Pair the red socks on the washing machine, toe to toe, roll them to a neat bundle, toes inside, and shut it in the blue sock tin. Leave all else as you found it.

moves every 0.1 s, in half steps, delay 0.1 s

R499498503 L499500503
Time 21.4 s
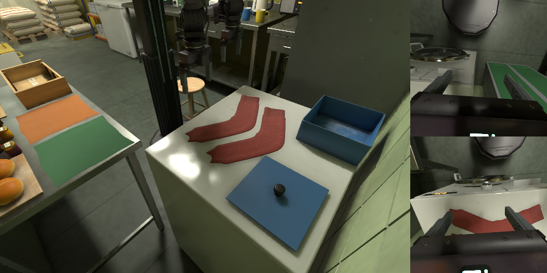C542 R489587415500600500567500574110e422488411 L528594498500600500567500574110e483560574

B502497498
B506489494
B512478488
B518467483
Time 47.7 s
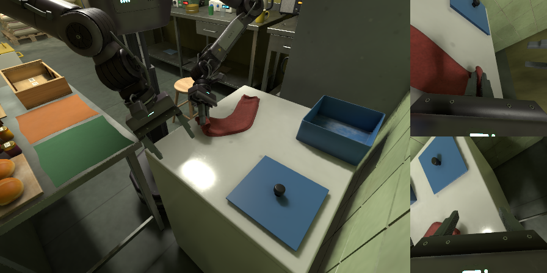C542 R477590340541591491416534458086e382493355 L496607384509548413456424453008e541544493

L516498507484432580500e473538510
L516500507481438580500e477530512
L516500507479444581500e480524521
L516498507479448581500e485518528
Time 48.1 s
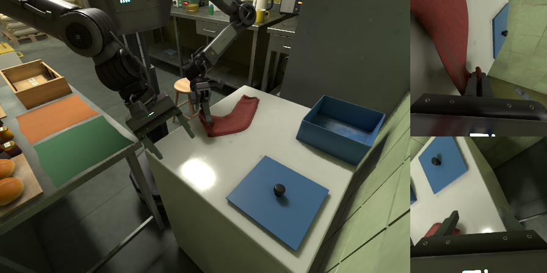C542 R477590340541591491416534458086e382493355 L499607385523548415532414460007e536551497

L516498507476452580500e487512529
L517498508475454578500e490508530
L517500508476454580500e490506530
L516498507476456580500e489508528
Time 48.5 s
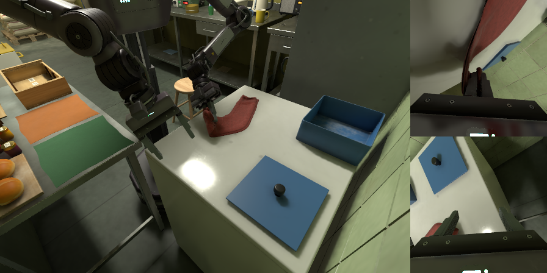C542 R477590340541591491416534458086e382493355 L503607386525548416585447495007e533553504

L516498507476456580500e488508526
R499498503500500500503 L516498507475454581500e487506524
R503498505 L515498505475454581500e485508521
R506500510501498502506 L517500504475454581500e484512519
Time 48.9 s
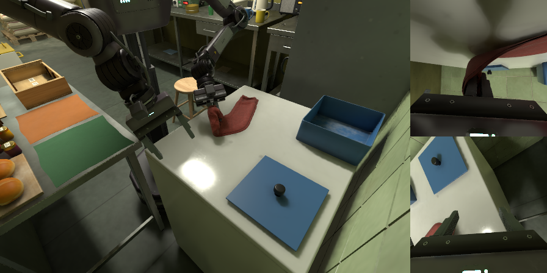C542 R478590340541591491416534458086e382493355 L507607387525547415594508532006e530555510

R516502518502496503500 L518498506474450580490e478516518
R530504526502494503500 L517498504474446580500e471522513
R545508543504490507500 L518498503471442579500e463528509
R557512554506488510500 L518498503468440578500e458532507
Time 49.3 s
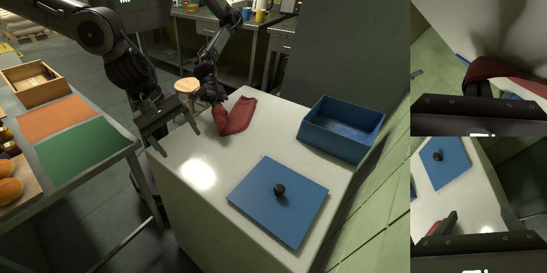C542 R484591346538592495417532455092e391494356 L512607388531546417546570556006e524559514

R569512563505486511500 L518498503465436578500e450536503
R576514571505484511500 L517500504464436576500
R579514576507484512500 L517498504462436575500
R581514575507484512500 L517498504458436573500
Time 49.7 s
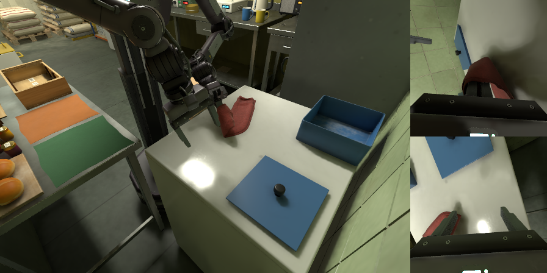C542 R499594359531595503419527448092e412496360 L515607388541546421481589542005e511567515

R579512571506484513500 L517500504454436570500e430534489
R572512568506484513500 L517504504451436570500e432530485
R563512560506486510500 L517512504450440568500e431526486
R552510550504488507500 L515520502448442567500e411522489
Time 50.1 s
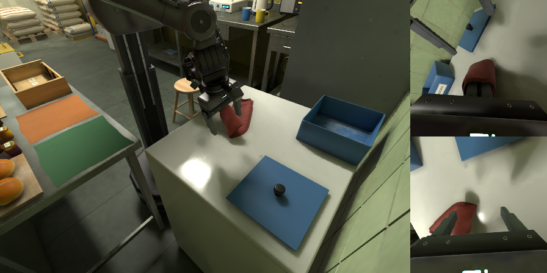C542 R516598374520597511424522440092e434500373 L520608389553545429428568489005e496574513

R538504535503492505500 L513522502446446566500e373518491
R522502524502494503500 L512522504450454559500e353510487
R507500512 L506514506468472536500e403502487
L499502503488490512500
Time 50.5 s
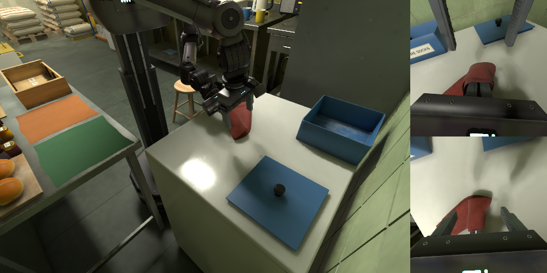C542 R524599381515598514426521436092e443502381 L523613389559545433420516442004e470576511

hold
L500500500
hold
hold
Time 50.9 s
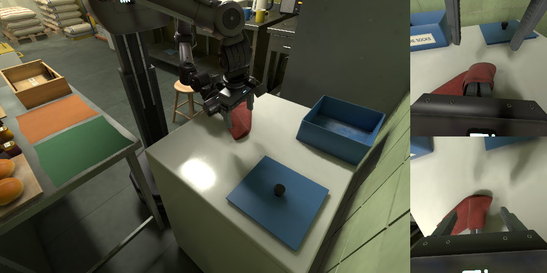C542 R524599381516598514426521436092e443502381 L523613389559545433421515441004e470576511

L496496500
R494498499
hold
L497498499
